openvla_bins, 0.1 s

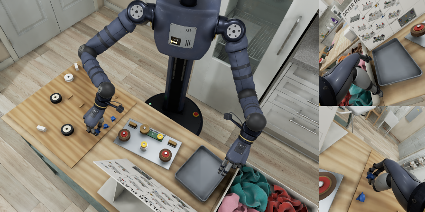R -293 114 1145, -4 57 82, -65 60 -46, 3, tips 14 42 122, 27 64 127, 4 56 125, -10 43 56, -22 42 51. L 288 235 1022, -5 57 82, 54 -68 50, 96, tips 15 12 123, 24 -105 124, 6 -106 125, -10 -40 66, -21 -39 60. Base. Camera 1075, 5 -57 -82

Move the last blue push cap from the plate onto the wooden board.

126 131 133 128 129 129 0 128 128 128 128 128 128 128 127 127 128 128 128 128 128 128 128 128 128 128 128 128 255 128 128 128 128 128 128 128 128 128 128 128 128 128 128 128 128 128 128
